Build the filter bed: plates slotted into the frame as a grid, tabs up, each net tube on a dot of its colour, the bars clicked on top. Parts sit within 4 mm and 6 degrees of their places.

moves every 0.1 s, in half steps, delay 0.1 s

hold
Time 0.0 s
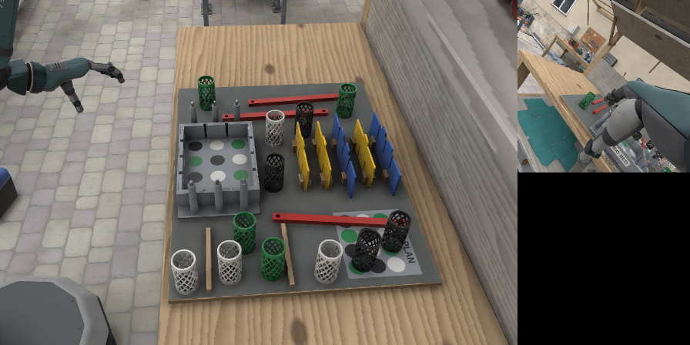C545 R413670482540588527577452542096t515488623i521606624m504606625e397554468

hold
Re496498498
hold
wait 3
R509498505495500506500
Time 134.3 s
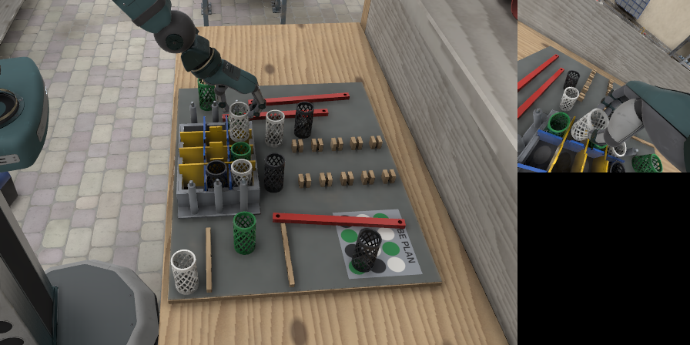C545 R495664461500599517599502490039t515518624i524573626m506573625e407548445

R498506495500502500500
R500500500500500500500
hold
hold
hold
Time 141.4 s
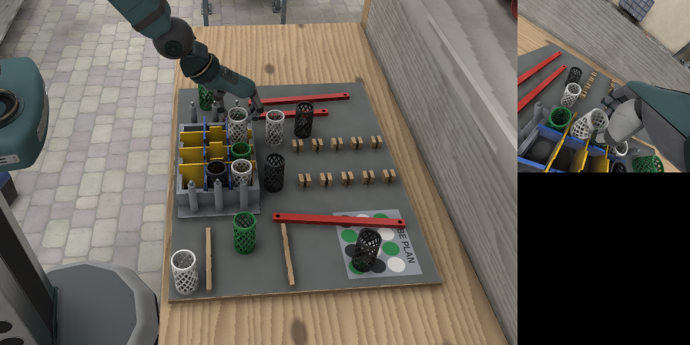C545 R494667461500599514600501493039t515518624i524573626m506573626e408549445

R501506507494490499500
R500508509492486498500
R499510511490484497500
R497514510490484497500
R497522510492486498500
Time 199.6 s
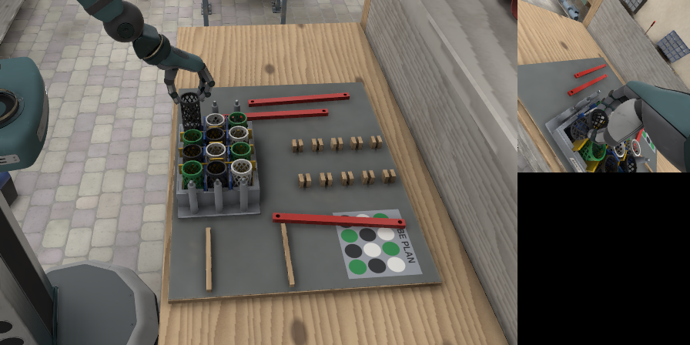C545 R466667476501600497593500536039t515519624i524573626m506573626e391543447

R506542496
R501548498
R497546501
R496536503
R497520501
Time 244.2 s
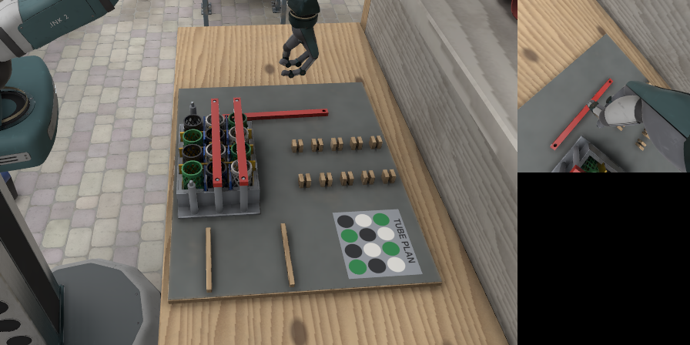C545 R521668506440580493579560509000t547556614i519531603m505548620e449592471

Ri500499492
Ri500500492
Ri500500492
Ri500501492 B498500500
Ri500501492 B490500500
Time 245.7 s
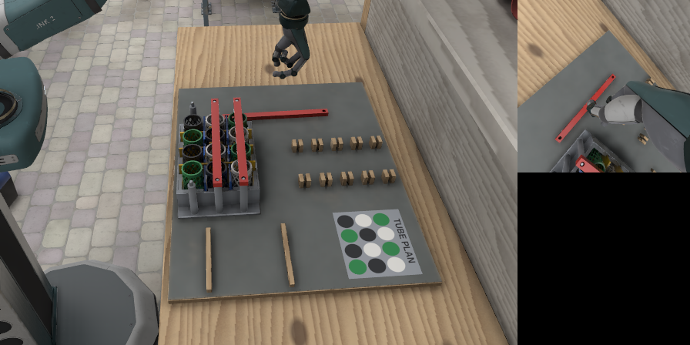C545 R516668505440580493579560509000t547556614i520539567m505548620e444592469

hold
R500524500t500497501
R500552500
R500574500t500497501
R500584500
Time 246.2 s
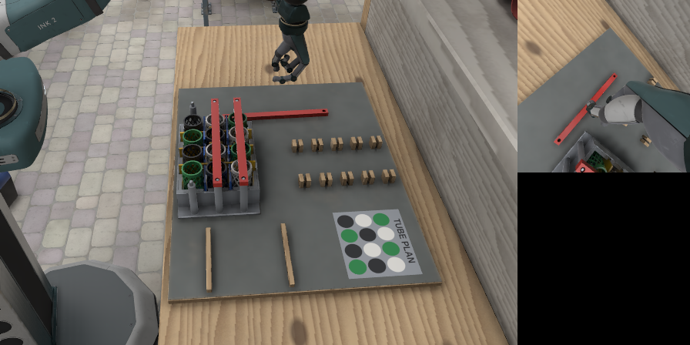C545 R516674505440580493579560509000t547554614i521542564m505548620e444594470

R500590500
R501588498
R501580498
R500566500
R500550500
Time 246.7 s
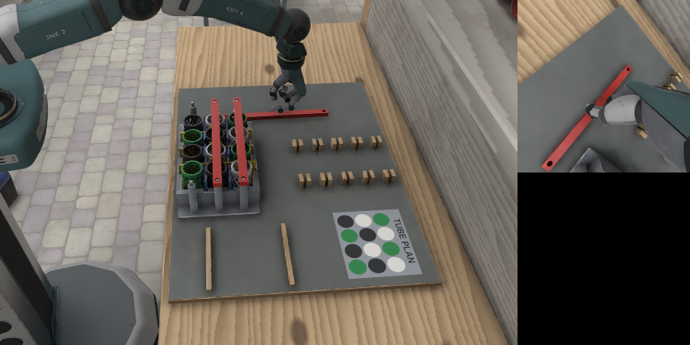C545 R516696504440580493579561509000t547553615i521542564m505548620e448605471

R500534500
R500516500
hold
Rt500499500m500501501
hold
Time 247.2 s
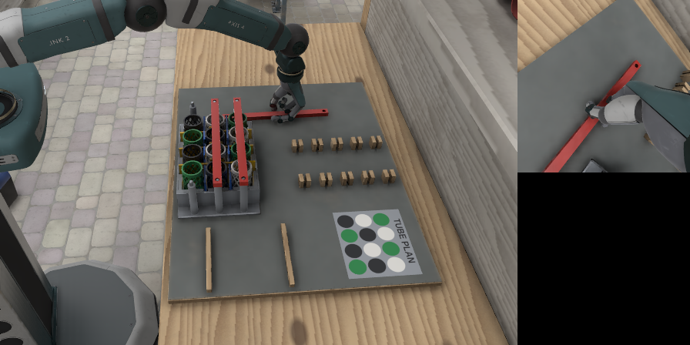C545 R516704504440580493580560509000t547553615i521542564m505546619e449610471

Rt494503501
Rt494504500
Rt494503500
Rt494501501
Rt494499501
Rt494499502
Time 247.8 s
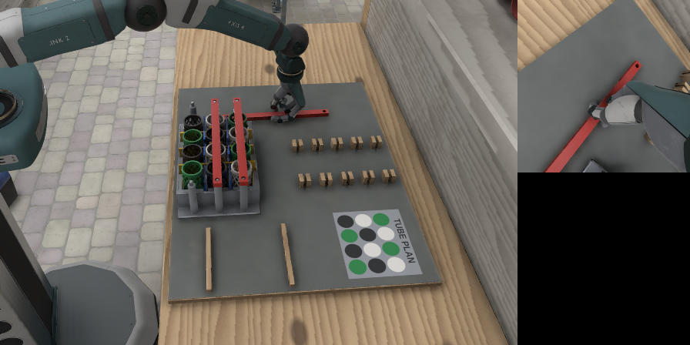C545 R516704504440580493580560509000t541555615i521542564m505546619e449610471

Rt494498502
Rt494498502
Rt494497502
Rt494497502
hold
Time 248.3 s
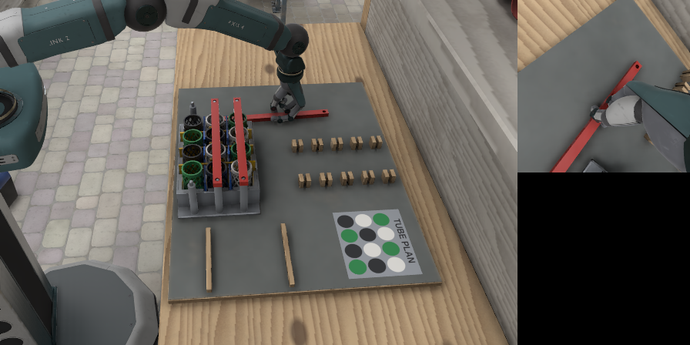C545 R516704504440580493580560509000t535554617i521542564m505546619e449610471

hold
R496484498t495499501
R496462498
R500438500
R500426500
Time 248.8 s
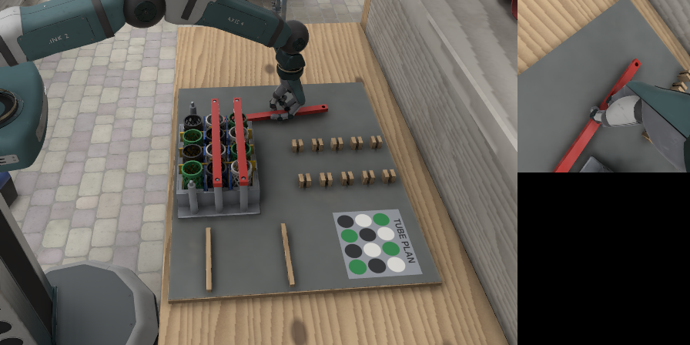C545 R516700504440580493579560509000t534553618i521542564m505547620e448607471

R500410500
R498398499500498500500
R490398488500490500500
R480410478500482500500
R470442467501474498500
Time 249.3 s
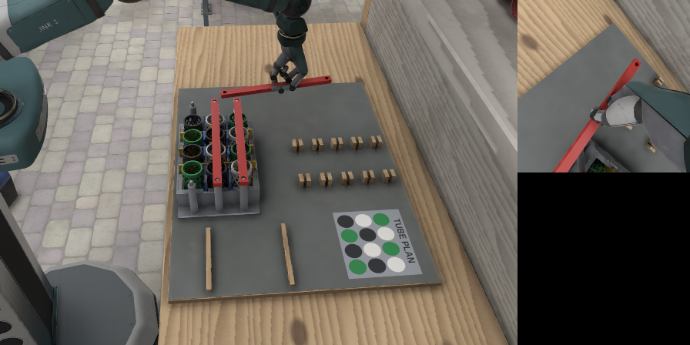C545 R515677504441580492579560512000t534553617i521542564m505547620e444593469

R465476459501466498500
R461494458501464498500
R459500457499462497500
R459500457499462497500
R459498457499464497500
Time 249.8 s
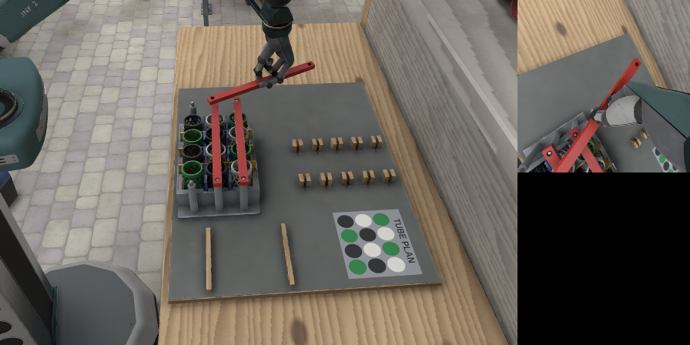C545 R506669493448582475574558535000t534553617i521542564m505547620e436576464

R461498458499464497500
R459500457499464497500
R459500457499462497500
R458498459499464497500
R458498459499464497500
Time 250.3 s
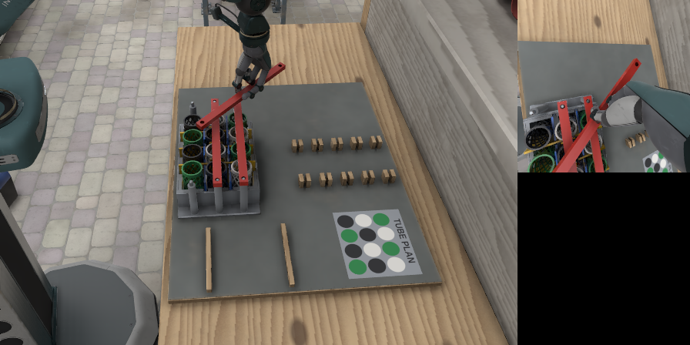C545 R495669480463583459559556558000t534553617i521542564m505547620e428565459

R459498457497464496500
R457500456497464496500
R457500456497464496500
R457498456496464498500
R456498455496462498500
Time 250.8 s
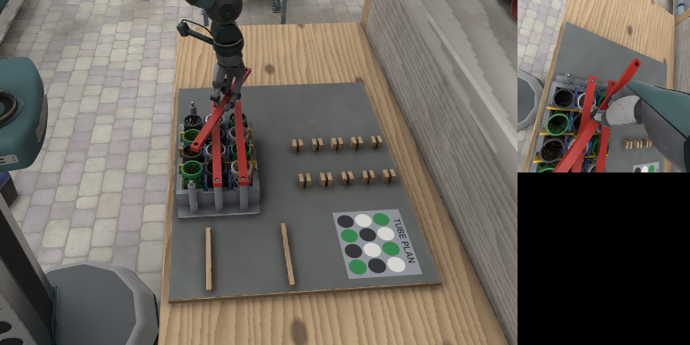C545 R485669468482583448539555574000t534553617i521542564m505548620e418556454

R456500455497464496500
R456500455496464495500
R457500458496464495500
R459504461496468498500
R473518473496480498500
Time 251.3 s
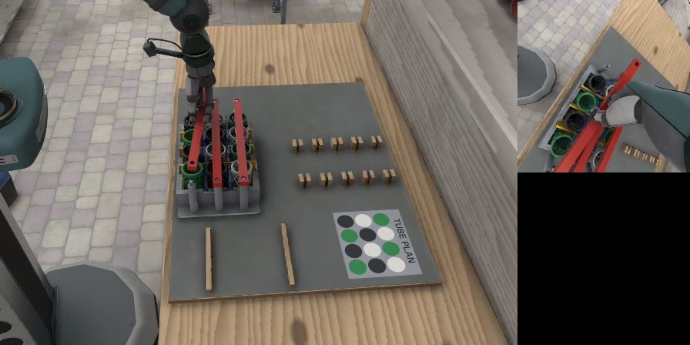C545 R473669456505582442514557581000t534553617i521542564m505548620e408549449

R488528485498490499500
R496522494
hold
hold
hold
